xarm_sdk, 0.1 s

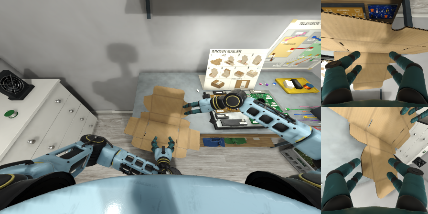R 442 -168 164, 26 59 -77, -38 79 48, 60, tips 19 -38 131, 19 38 131, -19 38 131, -19 -38 131. L 301 -15 52, 83 0 -56, 1 100 1, 62, tips 18 39 131, 19 -39 131, -19 -39 131, -19 39 131. Base. Head 0 56. Camera 123 -2 668, 56 0 -83, 0 -100 0
right.set_servo_cartesian([442.2, -168.2, 164.5, 148.1, 25.2, -169.5])
right.set_gripper_position(456)
right.move_thumb(18.7, -38.3, 130.8)
right.move_index(18.6, 37.9, 130.9)
right.move_middle(-18.6, 37.7, 131.1)
right.move_ring(-18.6, -38.5, 131.0)
left.set_servo_cartesian([300.6, -15.0, 52.0, 179.5, 56.1, 179.1])
left.set_gripper_position(468)
left.move_thumb(18.3, 39.2, 131.0)
left.move_index(18.6, -38.6, 130.8)
left.move_middle(-18.6, -38.8, 131.2)
left.move_ring(-18.6, 38.8, 131.3)
base.move(0.0, 0.0, 0.0)
head.move(-0.1, 56.1)

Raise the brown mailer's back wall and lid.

right.set_servo_cartesian([427.3, -156.7, 163.3, 161.7, 11.5, -177.8])
right.set_gripper_position(458)
right.move_index(18.6, 38.5, 130.8)
right.move_middle(-18.6, 38.0, 131.1)
right.move_ring(-18.6, -38.2, 131.0)
left.set_servo_cartesian([267.3, -17.7, 45.7, 179.4, 56.0, 179.2])
left.set_gripper_position(473)
left.move_thumb(18.3, 39.7, 131.4)
left.move_index(18.6, -38.5, 131.2)
left.move_middle(-18.6, -39.3, 131.2)
left.move_ring(-18.6, 39.2, 131.3)
base.move(-0.1, -0.2, 0.0)
head.move(-0.3, 56.1)
